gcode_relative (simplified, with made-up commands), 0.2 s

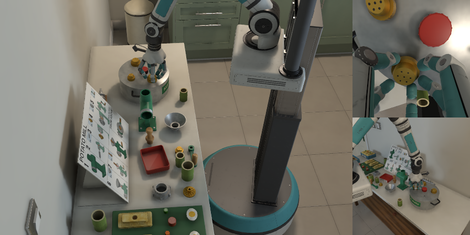R 516 7 128, 2 6 -100, -93 -38 -4, 38, tips 0 -41 146, 27 -8 146, 12 15 145, -12 17 147, -37 -10 146. Base. Camera 154 1493 1380, 12 -70 -71, -98 -18 1

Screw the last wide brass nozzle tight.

G91 G1 X2.3 Y-1.5 Z7.2 A-2.5 B0.3 C11.1 S38.8
